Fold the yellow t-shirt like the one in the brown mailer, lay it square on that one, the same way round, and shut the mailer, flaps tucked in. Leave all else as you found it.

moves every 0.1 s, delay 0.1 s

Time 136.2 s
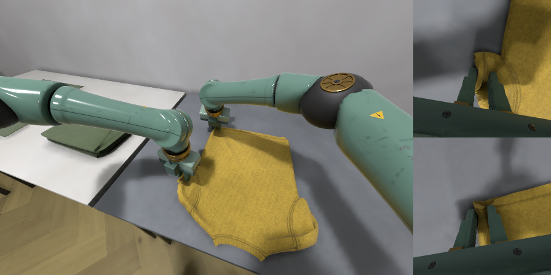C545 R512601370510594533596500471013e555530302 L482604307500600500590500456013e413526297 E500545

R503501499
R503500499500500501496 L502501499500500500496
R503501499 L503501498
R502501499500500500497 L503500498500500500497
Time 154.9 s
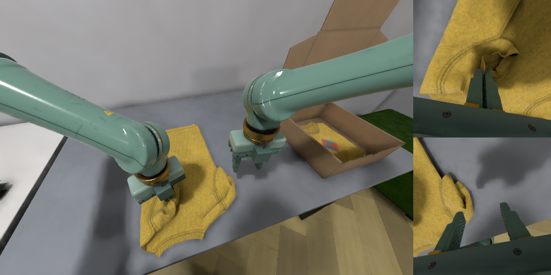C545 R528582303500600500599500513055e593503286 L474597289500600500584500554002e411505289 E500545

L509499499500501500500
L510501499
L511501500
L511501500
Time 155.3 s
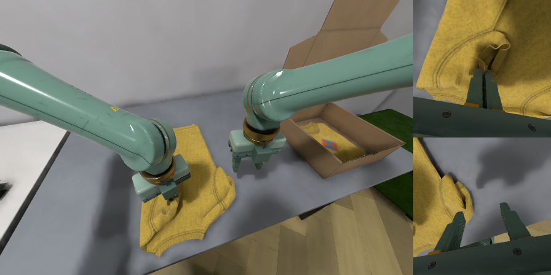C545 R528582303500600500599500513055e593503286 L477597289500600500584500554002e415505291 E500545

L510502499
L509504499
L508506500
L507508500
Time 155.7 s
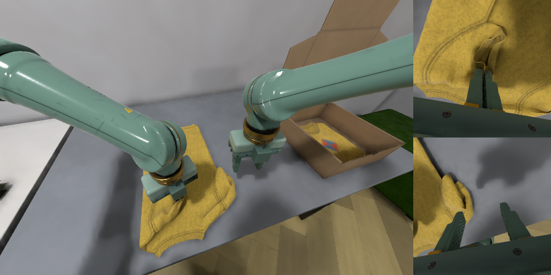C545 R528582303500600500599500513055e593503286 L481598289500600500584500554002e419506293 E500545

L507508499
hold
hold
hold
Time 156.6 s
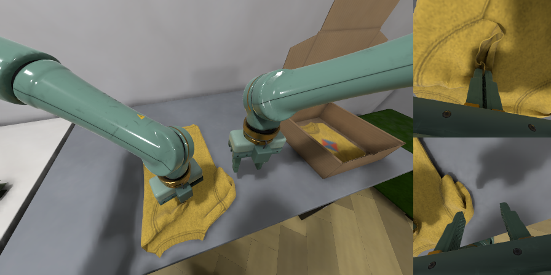C545 R528582303500600500599500513055e593503286 L484601289500600500584500554002e422507294 E500545

hold
hold
hold
L503501497
L505503495
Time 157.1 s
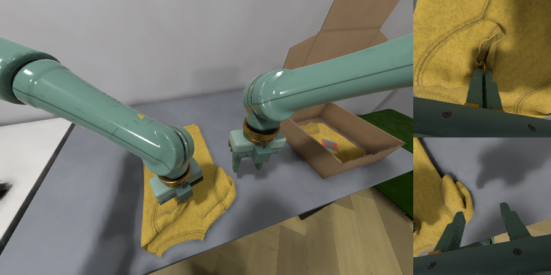C545 R528582303500600500599500513055e593503286 L484600289500600500584500554002e422507294 E500545

L506503494
L505503495
L503502496
hold
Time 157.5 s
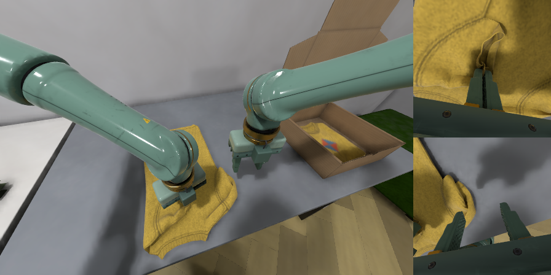C545 R528582303500600500599500513055e593503286 L486602287500600500584500554002e425507295 E500545

hold
hold
L501499500500500500510
L502499500500500500522
L503499501
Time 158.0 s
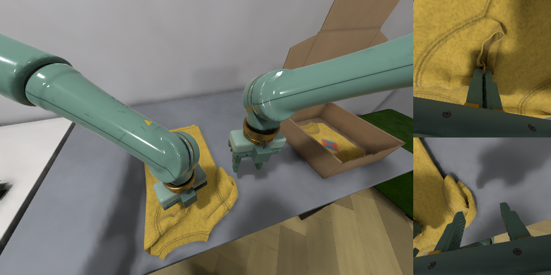C545 R528582303500600500599500513055e593503286 L486602287500600500584500554024e426507295 E500545

L503498501
L502493500
L502488500
L502485500
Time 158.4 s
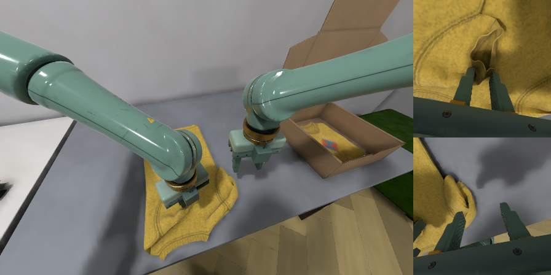C545 R528582303500600500599500513055e593503286 L487599287500600500584500554024e426506295 E500545

L502485501500500500503
L501485501
L501484503500500501506
L498483515502502501500
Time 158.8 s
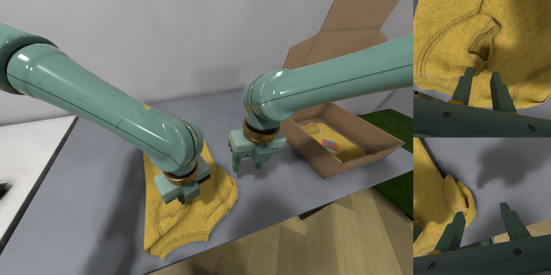C545 R528582303500600500599500513055e593503286 L488593288500600500584500554033e425502292 E500545

L494482529504505502506
L491481536505506503500
L492481536506506503505
L492481536506506503500
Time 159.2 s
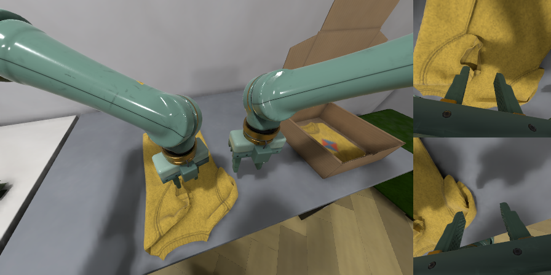C545 R528582303500600500599500513055e593503286 L485585302497600507588500547044e421500290 E500545

L492481536506506503506
L492481536506506503500
L493482536506505503500
L498491539505504502500
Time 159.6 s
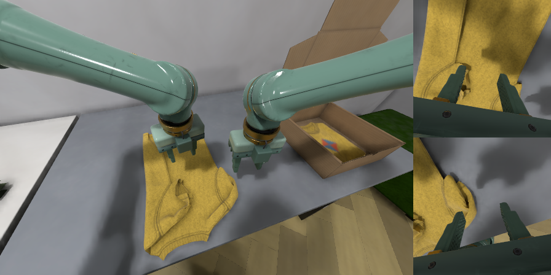C545 R528582303500600500599500513055e593503286 L482578317494599515592500539050e420499289 E500545

L503502541505503502500
L506508543505502502500
L507508543505502502503
L507507543505502501500
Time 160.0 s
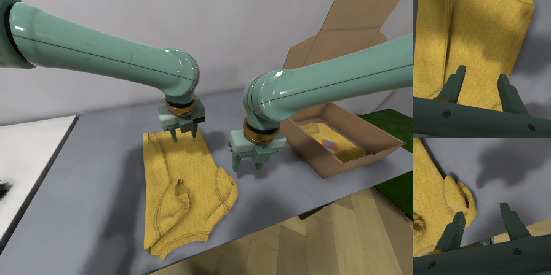C545 R528582303500600500599500513055e593503286 L483579333492598520593500536051e425505294 E500545

L507508543506503501500
L507508542506503501500
L507508542506502502500
L507507543506502502500
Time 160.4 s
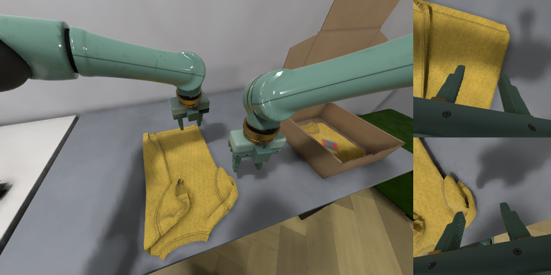C545 R528582303500600500599500513055e593503286 L486583353490596528595500532053e433513298 E500545

L506507540505502501503
L504505525504502500500
L502502509
hold
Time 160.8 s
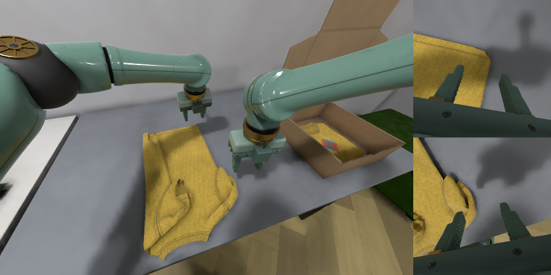C545 R528582303500600500599500513055e593503286 L488585364490594532595500530056e439519300 E500545

hold
hold
hold
hold
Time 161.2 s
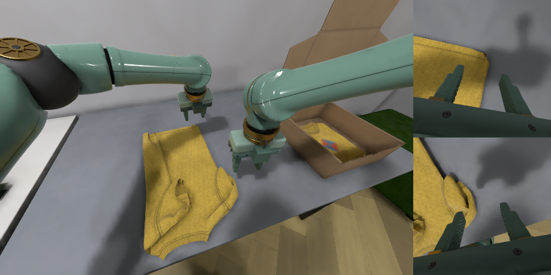C545 R528582303500600500599500513055e593503286 L488585364490594533595500530056e439519300 E500545

R493514503500493500492 L500512505500500500494
R485529506500486500485 L500526510500500500488
R481537508500482500500 L500534513
R482534508500483500500 L500531512
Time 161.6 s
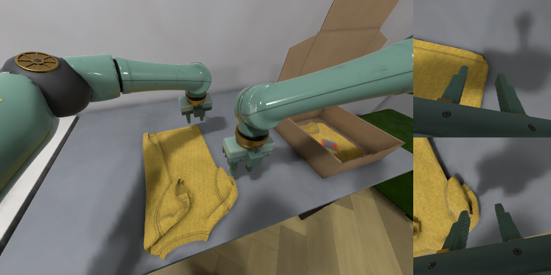C545 R522594306500600500595500532040e588510292 L488596368490594532595500530044e441525302 E500545

R489527504501489501500 L501524507
R496520500 L501517502
R499512499 L500510500
R499507499500500500500 L500505499
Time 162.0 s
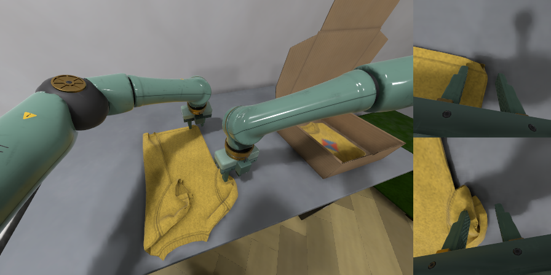C545 R520601307500600500593500538040e585517296 L488602370490594533595500530044e443531302 E500545

R500504500 L500503499
R501504499 L500503499
hold
R500502499
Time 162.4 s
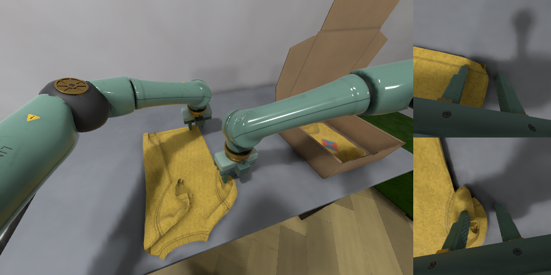C545 R520602307499600500593500538040e585518296 L488604370490594533595500530044e444532303 E500545

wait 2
R502492500500499499493
R503485499
R505488497
R506497495
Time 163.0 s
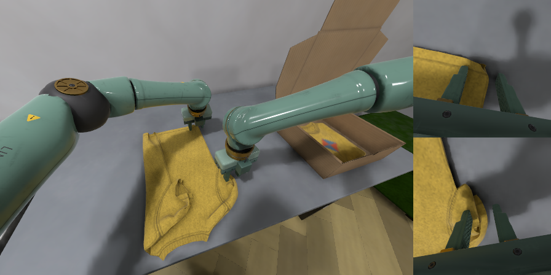C545 R521599307500600500592500539033e587515295 L488604369490594533595500530044e443532303 E500545

R505505496
R502510498
R500509499
R500505499
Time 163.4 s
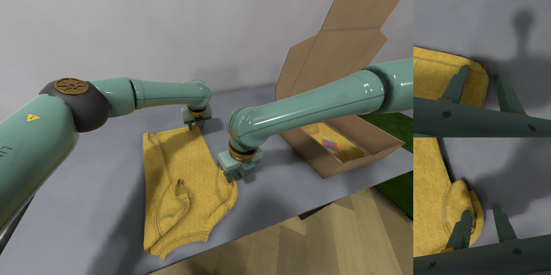C545 R523601306500600500592500539033e587517295 L488604369490594533595500530044e443532303 E500545

R500503499
R500503499
hold
R500502500
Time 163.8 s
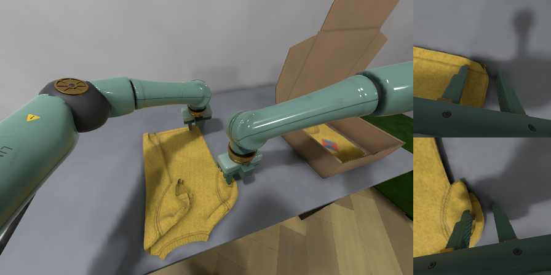C545 R523602306500600500592500538033e587518295 L488604370490594533595500530044e443532303 E500545

hold
hold
R500502499500500500497 L499499500500500500495
R499501499500500500493 L498499499500500500490
R499501499 L497499499
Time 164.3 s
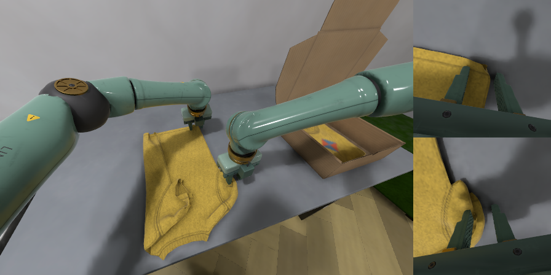C545 R522602305499600500592501538026e587518295 L488604369490594533595500530034e443532303 E500545

R498501499500500499496 L497500499500500500495
L497500499
R498501499500500500497 L497499499500499500493
L497499499
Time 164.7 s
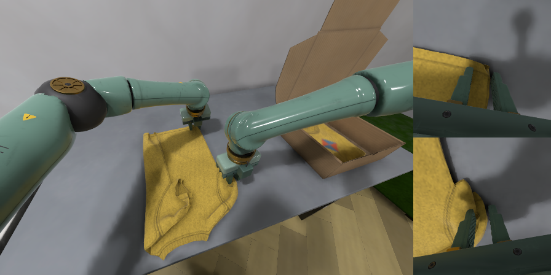C545 R522602305500600500592501538019e587518296 L487604369490594533595500530022e442532303 E500545

R498501498501500499496 L498499499500500500497
L498499499
R498500499500500500495 L497499499500500500494
R498500499 L497500499
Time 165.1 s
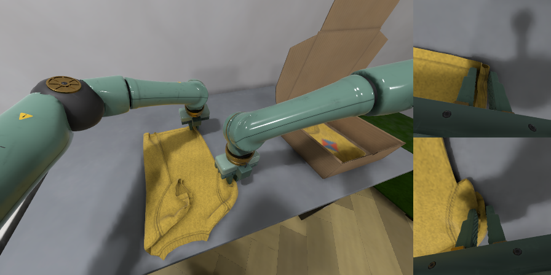C545 R521602305500600500592500538009e586517296 L486604369490594533595500530013e441531303 E500545

R498501499500500500497 L497500499500500500496
R498500498 L497499498
R498500498 L497499498500500500497
L498499499
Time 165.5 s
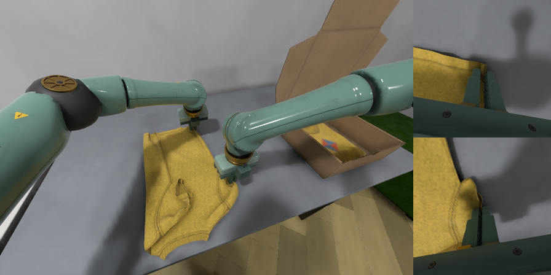C545 R520602304500600500592500538003e585517296 L484604368490594533595500530003e439531303 E500545

R498500499500500500495 L498500499
R498500499 L497499499
R498500499 L497499499
hold
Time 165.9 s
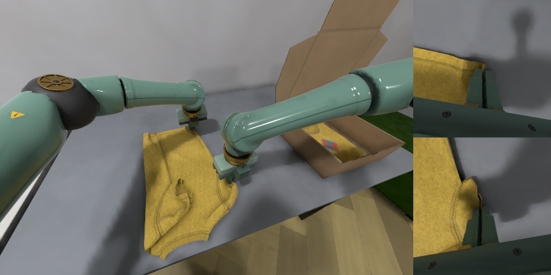C545 R519602304500600500592500538002e584517296 L483603368490594533595500530003e438531303 E500545

R499500499 L500500499
hold
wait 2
R500495499500502500500 L499497499
R501490498500503500500 L498495499
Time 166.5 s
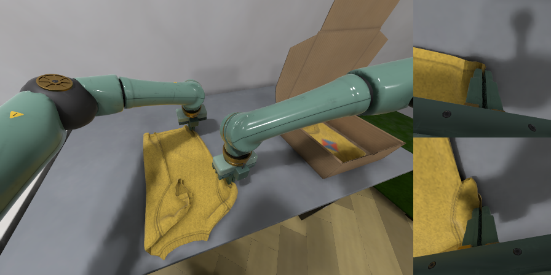C545 R519601304500600500593500537002e584517296 L483603368490594532595500530003e438530302 E500545

R501488498500504500500 L498494499
R500488498500504500500 L498494499
R500488498500504500500 L498494500
R500487498500504499500 L498494500
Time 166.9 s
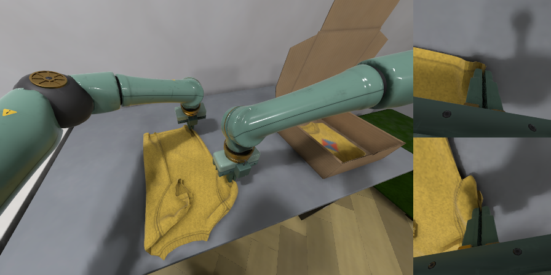C545 R519596303500600500595500532002e585513295 L482601368490594532595500530003e437529302 E500545

R498488497500503499500 L498495499
R495489496500503500500 L497496499
R493489495500503500500 L496496499
R493489495500502500500 L496496498
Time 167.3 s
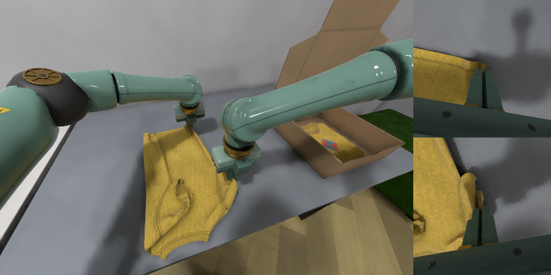C545 R518592302500600500596500528002e583509294 L481599368490594532595500530003e435528302 E500545

R493489495500502500500 L496496498
R494489495500503500500 L496496498
R494489495500503500500 L496496498
R494489495500502500500 L496496498
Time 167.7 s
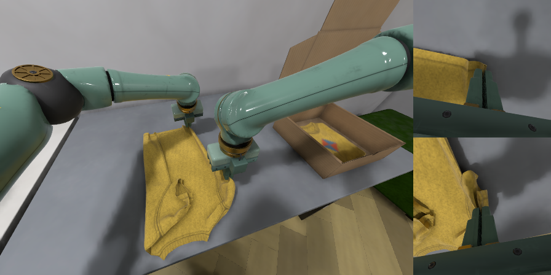C545 R515587300500600500597500524002e581505293 L479598367490594532595500530003e433527302 E500545

R493489494500502500500 L496496499
R493489495500503500500 L496497499
R491491495 L496497498
R489494495500502500500 L496498498
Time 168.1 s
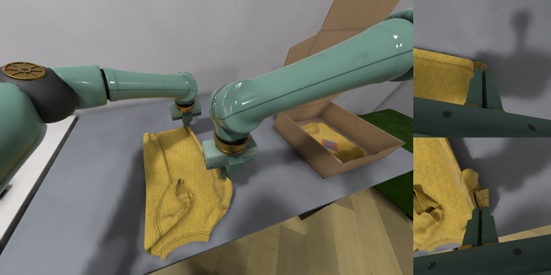C545 R511583298500600500598500521002e578502292 L478597367490594532595500530003e431526302 E500545

R488495494 L496498498
R488495494500501500500 L495498498
R488495494500502501500 L495498498
R488495494 L495499498
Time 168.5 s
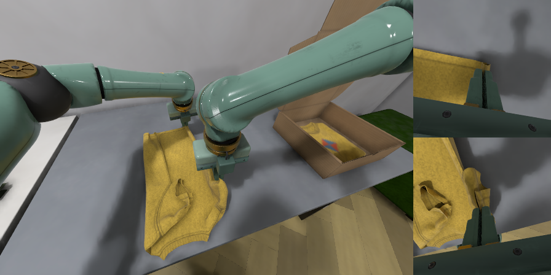C545 R507581296500600500598500519002e573500292 L476596366490594532595500530003e430525301 E500545

R488495494500502500500 L496499498
R488494495 L496498498
R488494495500501500500 L495498498
R489495495 L495499498
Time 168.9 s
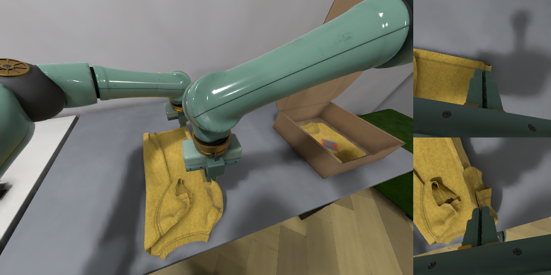C545 R501579294500600500599500517002e568498291 L474596366490594532595500530003e428525301 E500545

R493497496500501500500 L497499499e499496499
hold
hold
hold
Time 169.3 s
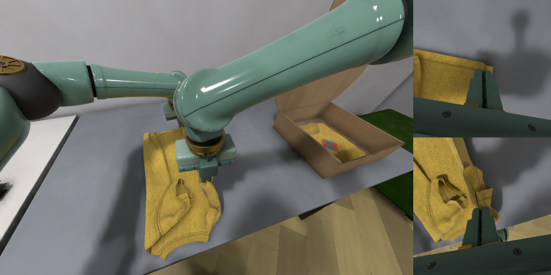C545 R500579293500600500599500516002e566497291 L473596366490594532595500530003e427524301 E500545

hold
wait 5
R495501497500500501500 L498499499
R490502494500500502500 L496500498
R487503493500500502500 L495500498
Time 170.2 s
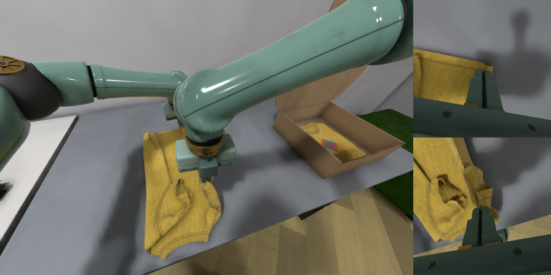C545 R499579292499600500599501517002e565497291 L473596365490594532595500530003e426524300 E500545

R488503494500500502500 L496500498
R488503494499500502500 L496500498
R488503494499501502500 L495500498
R487503494500501502500 L495499498
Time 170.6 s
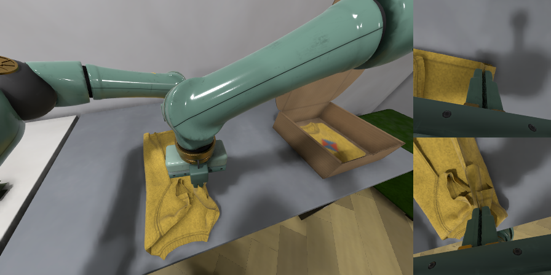C545 R493580290497600499599503517002e561499292 L471596365490594532595500530003e424523300 E500545

R487503493500500502500 L496499498
R488502493500500503500 L496500498
R488503494 L495501498
R488506494500500502500 L495501498
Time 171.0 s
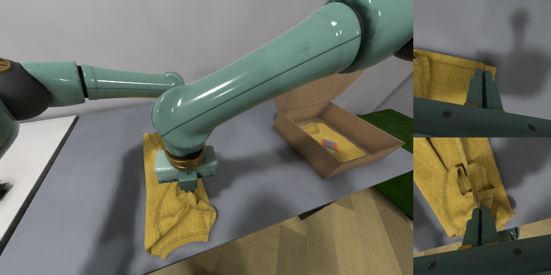C545 R488582288494600499598506516002e557499293 L469597364490594532595500530003e423523300 E500545

R488508494500500502500 L496501498
R489508495500500502500 L497502499
R490508495499500502500 L497502499
R490509495499500502500 L496502498
